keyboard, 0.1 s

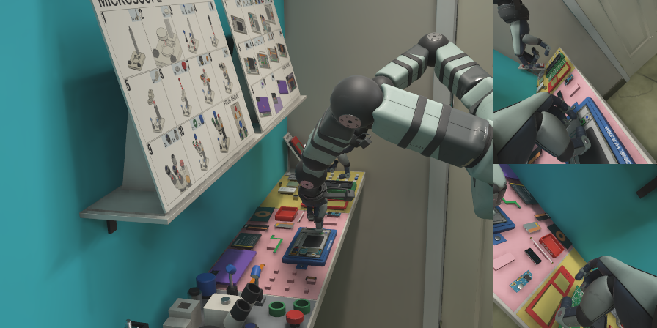R 211 504 1514, 0 100 -1, -96 0 29, 20, tips 14 16 91, 14 62 91, 5 36 62, -9 34 56. L 151 564 1310, 0 100 0, -17 0 -99, 7, tips 15 -26 91, 15 -54 91, 5 -36 62, -8 -34 54. Base. Camera 591, -1 28 96, 100 5 0

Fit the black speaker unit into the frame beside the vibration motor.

L> a2 r2 s10 q4
